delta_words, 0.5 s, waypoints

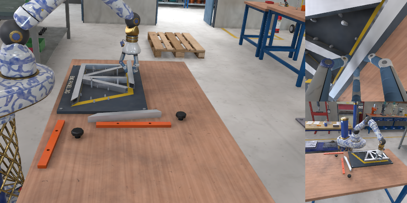R -79 536 1530, 0 100 -2, 99 0 11, 31, tips 0 -22 147, 21 13 147, -21 13 147. Base. Camera 604, 2 42 91, 100 -6 0

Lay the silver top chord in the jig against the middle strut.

R left 4 down 12 away 2 tipaway 0 close 15t500522489i484484490m515484491 B500500500
